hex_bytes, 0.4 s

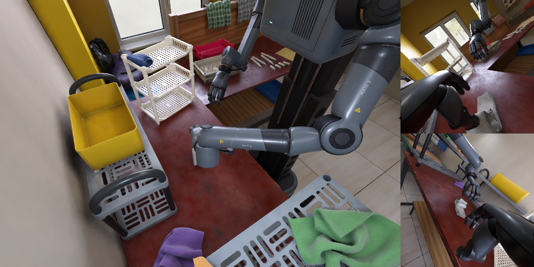R 77 642 792, -12 97 -22, -46 -25 -85, 52, tips 17 13 123, 27 81 125, 6 81 124, -16 81 121. L -14 653 531, -8 92 37, 21 38 -90, 60, tips 17 -9 124, 27 -85 125, 6 -85 125, -16 -85 121. Base. Camera 743, -2 75 66, 100 3 0

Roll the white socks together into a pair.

8008008008008008007458008008008008008008008008008008008007F48457CE89B7C17BA5FB800800800800800800800800800800800800800800800
